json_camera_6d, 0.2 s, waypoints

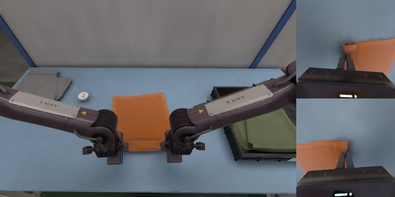R 89 214 628, -2 39 92, 4 92 -39, 5. L -119 219 625, -1 38 92, -4 -92 38, 6. Base. Head 0 49. Camera 647, 0 -66 -75
{"right": {"position": [0.089, 0.214, 0.628], "rotation": [0.999, -0.030, 0.037, 0.042, 0.921, -0.388], "gripper": 0.005}, "left": {"position": [-0.119, 0.219, 0.625], "rotation": [-0.999, 0.038, -0.023, -0.044, -0.922, 0.384], "gripper": 0.006}, "base": [0.000, 0.000, 0.000], "head": [0.001, 0.851]}

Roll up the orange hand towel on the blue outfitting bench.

{"right": {"position": [0.090, 0.212, 0.615], "rotation": [0.999, -0.032, 0.034, 0.045, 0.870, -0.491], "gripper": 0.007}, "left": {"position": [-0.118, 0.217, 0.611], "rotation": [-0.999, 0.035, -0.027, -0.044, -0.873, 0.487], "gripper": 0.007}, "base": [0.000, 0.000, 0.000], "head": [0.002, 0.851]}
